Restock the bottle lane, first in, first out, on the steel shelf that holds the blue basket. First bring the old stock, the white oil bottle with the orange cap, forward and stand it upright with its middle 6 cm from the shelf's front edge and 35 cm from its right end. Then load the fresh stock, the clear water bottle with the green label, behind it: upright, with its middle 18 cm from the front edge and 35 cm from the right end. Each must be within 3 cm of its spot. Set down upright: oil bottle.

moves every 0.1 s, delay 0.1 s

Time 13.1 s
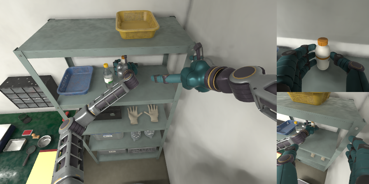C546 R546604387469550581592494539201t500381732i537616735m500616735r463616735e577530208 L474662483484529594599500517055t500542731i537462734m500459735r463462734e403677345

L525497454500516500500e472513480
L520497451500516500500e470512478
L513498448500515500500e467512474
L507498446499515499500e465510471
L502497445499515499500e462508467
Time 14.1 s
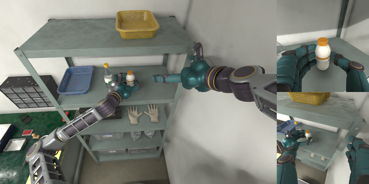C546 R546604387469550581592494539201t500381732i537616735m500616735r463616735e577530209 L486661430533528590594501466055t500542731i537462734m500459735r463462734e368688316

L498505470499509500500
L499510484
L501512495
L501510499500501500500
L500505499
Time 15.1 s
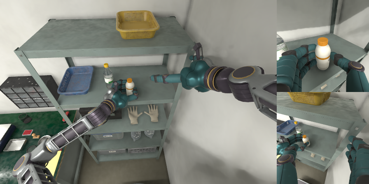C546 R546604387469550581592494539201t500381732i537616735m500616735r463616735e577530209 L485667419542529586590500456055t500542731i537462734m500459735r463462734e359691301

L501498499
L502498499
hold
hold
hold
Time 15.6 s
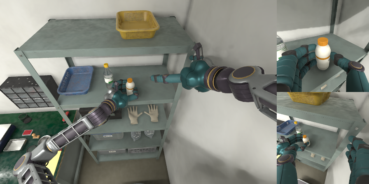C546 R546604387469550581592494539201t500381732i537616735m500616735r463616735e577530209 L485667420542529586590500456055t500542731i537463734m500459735r463462734e359691302

Lt500490498i500504499m500507499r500504499
Lt500498500i500501500m500501500r500501500
Lt500501500i500499500m500499500r500499500
L501498498t500501500i500498500m500498500r500498500
Lt500502500i500498500m500498500r500498500
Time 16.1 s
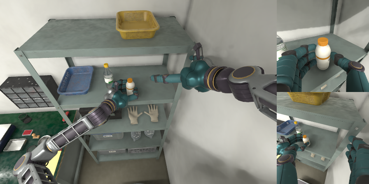C546 R546604387469550581592494539201t500381732i537616735m500616735r463616735e577530209 L485667420542529586590500456059t500544732i537461734m500457735r463461734e359691301

Lt500502500i500497500m500497500r500497500
Lt500508500i500491500m500493500r500492500
Lt500513500i500486500m500488500r500486500
Li500487500r500487500
Lr500492500
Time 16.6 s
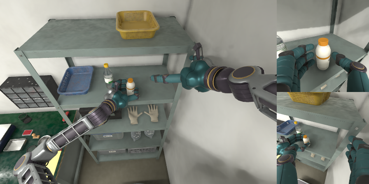C546 R546604388469550581592494539201t500381732i537616735m500616735r463616735e577530209 L486667419542529586590500456077t500553732i537450734m500448735r463450735e359691302

hold
hold
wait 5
L500498498
Le501502500
hold
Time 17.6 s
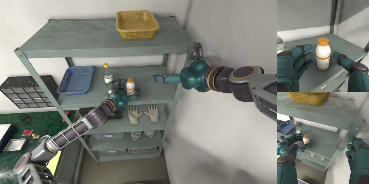C546 R546604387469550581592494539201t500381732i537616735m500616735r463616735e577530209 L485667419542529586590500456085t500558732i537445734m500444735r463445735e359691302

hold
L496494493499500500500t500502500i500498500m500499500r500498500
L492490486499500501500t500507500i500492500m500493500r500493500e491490494
L485483478498500502500t500512500i500487500m500488500r500488500e484484490
L479478473498500502500e479476485
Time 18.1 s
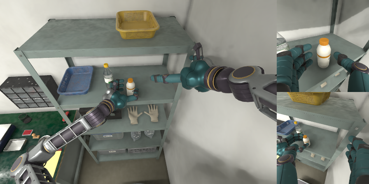C546 R546604387469550581592494539201t500381732i537616735m500616735r463616735e577530209 L483665416542530586590500456092t500561732i537441734m500441735r463441735e357690300

L468474476496499502500t500507500i500494500e474468481
L459473483496497502500e474464478
L454476496496495502500e478466480
L452480508496492502500r500499500e483472486
L453484518497490501500e490478493
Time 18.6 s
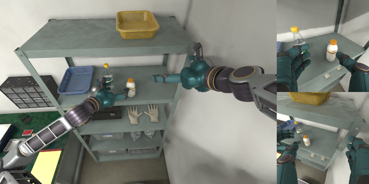C546 R546604388469550581592494539201t500381732i537616735m500616735r463616735e578530210 L463654409536536586592501461109t500570732i537433734m500433735r463433734e346674291

L455486522497489501500e494482499
L460488521498490500500e497486500
L467489518499491500500e499489503
L475492513499492501500e499492504
L485495508500494501500
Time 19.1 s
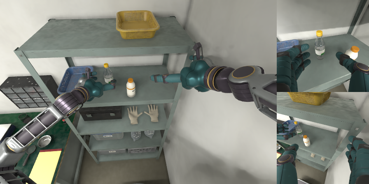C546 R546604388469550581592494539201t500381732i537616735m500616735r463616735e578530209 L442648420522541589597499477109t500570732i537433734m500433735r463433734e342665288

L493496503
hold
hold
hold
hold
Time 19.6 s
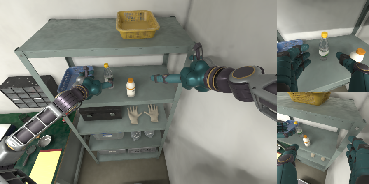C546 R546604388469550581592494539201t500381732i537616735m500616735r463616735e578530209 L438647422518541589598500480109t500570732i537433734m500433735r463433734e342664289

hold
L502499499
hold
L502498499
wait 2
L503502505497500500500
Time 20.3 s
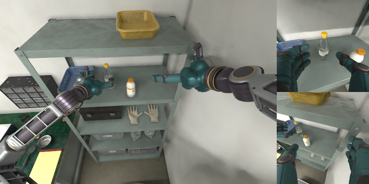C546 R546604388469550581592494539201t500381732i537616735m500616735r463616735e578530209 L439648422518541589598500480109t500570732i537433734m500433735r463433734e342664289

L506506514494500501500t500497500i500503500m500503500r500503500
L511511525491500502500i500502500m500501500r500502500e512482532
L513514532489500502500t500491500i500505500m500505500r500505500e517479539
L512511533489500502500t500496500i500504500r500504500e518478538
L509506530492500502500t500494500i500507500m500507500r500507500e517481532
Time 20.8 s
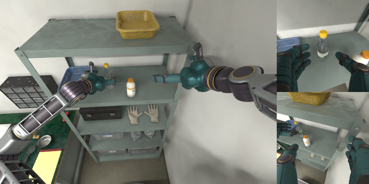C546 R546603388469550581592493539201t500381732i537616735m500616735r463616735e578530209 L442653431517552584598499480104t500567732i537435734m500435735r463435734e346656301

L506501521495500501500t500495500i500511500m500511500r500511500e515487524
L504500513497499501500i500505500m500505500r500505500e510492516
L502497505t500495500i500505500m500505500r500505500e506496509
L501499500t500495500i500503500m500503500r500503500
L500498499501500500500t500495499m500504499
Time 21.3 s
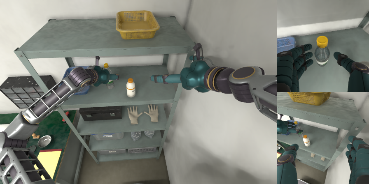C546 R546604387469550581592494539201t500381732i537616735m500616735r463616735e577530208 L445656442516561578598500481087t500560732i537444734m500444735r463444735e352649311

Lt500498500m500502500
Lt500494500i500506500m500507500r500507500
L501498498t500489500i500512500m500512500r500512500
Lt500488500i500512500m500512500r500512500
Lt500488500i500512500m500512500r500512500
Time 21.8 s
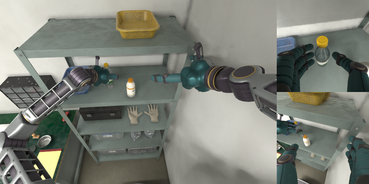C546 R546603387469550581592494539201t500381732i537616735m500616735r463616735e577530208 L445656442516560578598500481071t500552732i537452735m500453735r463452735e352650311

Lt500490500i500505500m500498500r500505500
Lt500501500i500505500r500505500
Lt500495498i500502499m500507498r500502499
Lt500487496i500506498m500516497r500507498
Lt500476492i500510497m500518496r500512496
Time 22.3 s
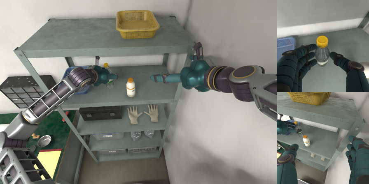C546 R546603387469550581592494539201t500381732i537616735m500616735r463616735e577530209 L445656442516560578598500481058t500543732i537464734m500456735r463463734e352650311

L501497498t500475492i500510497m500517496r500512497
L501494498t500475492i500509498m500518496r500512497
L501490499m500519496
L501485499t500477493i500509498
L501484498t500478493
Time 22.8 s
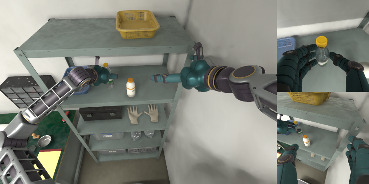C546 R546603387469550581592494539201t500381732i537616735m500616735r463616735e577530208 L445654442516560578598500481054t500539731i537467733m500457735r463465734e352647311

L500487497
Lt500479494i500508498
hold
L501497499t500480494m500518496r500510498
hold
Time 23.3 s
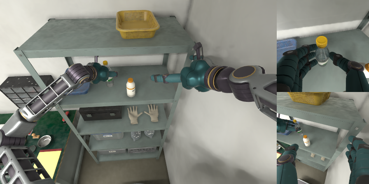C546 R546603387469550581592494539201t500381732i537616735m500616735r463616735e577530208 L444651442516560578598500481054t500539731i537467733m500457735r463466734e352645312

Lt500481494i500507498m500517496r500509498
hold
hold
Lt500482495
L500497498
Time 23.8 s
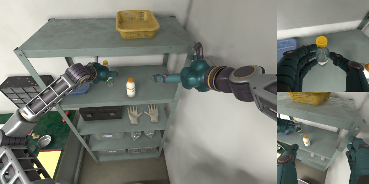C546 R546603387469550581592494539201t500381732i537616735m500616735r463616735e577530208 L445650442516560578598500481054t500539731i537467733m500457735r463466734e352645312

Li500506498m500516496r500508498e502505502
hold
L505497499500499500500t500483495
L512496499500497500500
L523494500500494500500
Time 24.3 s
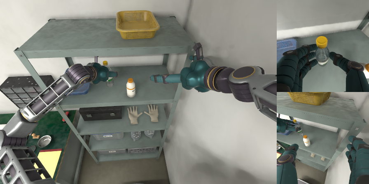C546 R546604387469550581592494539201t500381732i537616735m500616735r463616735e578530208 L445651442515560578598499481054t500539731i537467733m500457735r463466734e353647312

L533493502500491500500e524485531
L543493503500491501500e536483540
L550495505500491501500e542484544
L553495506501495501500e541487539
L552500504501502501500e533496529
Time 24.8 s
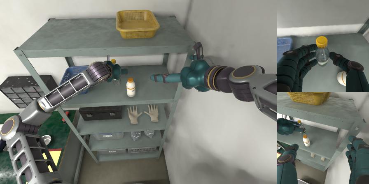C546 R546603387469550581592494539201t500381732i537616735m500616735r463616735e577530208 L461649444505561579600499495054t500540731i537467733m500457735r463466734e367639328

L544502504501508500500e521502517
L534501504501512500500e510507508
L522503503500511499500e502510502
L512507501500508499500e500514500
L505510501501505499500e498514498
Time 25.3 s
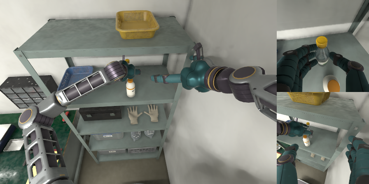C546 R546604387469550581592494539201t500381732i537616735m500616735r463616735e577530208 L483651447512561578599501484054t500540731i537467733m500457735r463466734e377638337

L501509499
L500505498
hold
hold
hold
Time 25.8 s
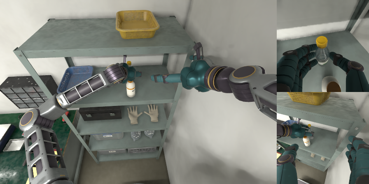C546 R546603387469550581592494539201t500381732i537616735m500616735r463616735e577530208 L484656448516560578598500480054t500540731i537467733m500457735r463466734e376642336

hold
hold
hold
L498498498
hold
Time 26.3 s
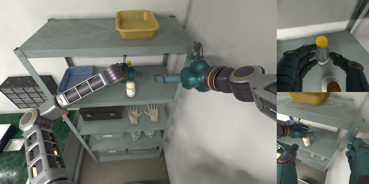C546 R546604387469550581592494539201t500381732i537616735m500616735r463616735e577530208 L484656448516560578598500480054t500540731i537467733m500457735r463466734e376642336

hold
hold
L499499499t500487497i500505499m500513497r500506499
Lt500496499i500502500m500504499r500502500
Lt500501500i500499500m500499500r500499500
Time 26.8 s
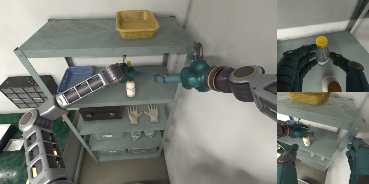C546 R546603387469550581592494539201t500381732i537616735m500616735r463616735e577530208 L484656448516560578598500480054t500540731i537467733m500457735r463466734e376642336

Lt500501500i500499500m500499500
Lt500501500i500498500m500498500r500498500
Lt500501500i500497500m500498500r500497500
L500499498t500505500i500492500m500495500r500492500
Lt500512500i500485500m500491499r500486500
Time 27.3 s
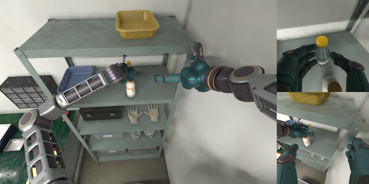C546 R546604387469550581592494539201t500381732i537616735m500616735r463616735e577530208 L484656448516560578598500480060t500543731i537464734m500455736r463463734e376642336

Lt500517500i500484501m500491499r500485500
Lt500512500m500495499
Lt500504500
hold
L500498498t500502500i500496500m500497500r500496500
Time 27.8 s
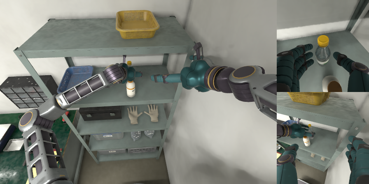C546 R546603387469550581592494539201t500381732i537616735m500616735r463616735e577530208 L484656448516560578598500480084t500558731i537447735m500446735r463447734e376642336

L500497492t500508500i500490500m500491500r500491500
L499495484502499499500t500513500i500486500m500487500r500486500
L500494474504499498500e492509493
L502494465505500497500e489513490
L503495457505501498500e487512488
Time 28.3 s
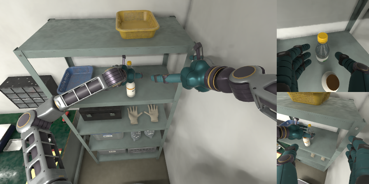C546 R546603387469550581592494539201t500381732i537616735m500616735r463616735e577530208 L484654441516557581598499481107t500569732i537434735m500434735r463433734e372645333

L504495452505502498500e486508486
L500494451502504499500e482505483
L494491452500505500500e480499480
L486485455497506502500e476492477
L481478459495507502500e475485474
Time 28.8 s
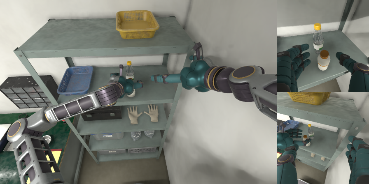C546 R546604387469550581592494539201t500381732i537616735m500616735r463616735e577530209 L484652419522551583597498476109t500570732i537433735m500433735r463432734e364648326

L476475463493508503500e476484473
L474472467493507503500e478483474
L477474472494506503500e481484478
L481478478495505503500e486486481
L487483485496504503500e491489488
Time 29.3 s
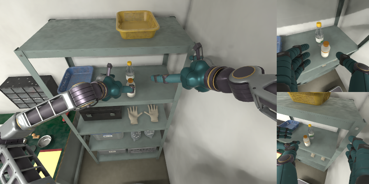C546 R546604388469550581592494539201t500381732i537616735m500616735r463616735e578530209 L473640400529559576594499465109t500570732i537433735m500433735r463432734e352640312

L492489490e497494495
L496494494498501501500e500497499
Le499499499
hold
hold
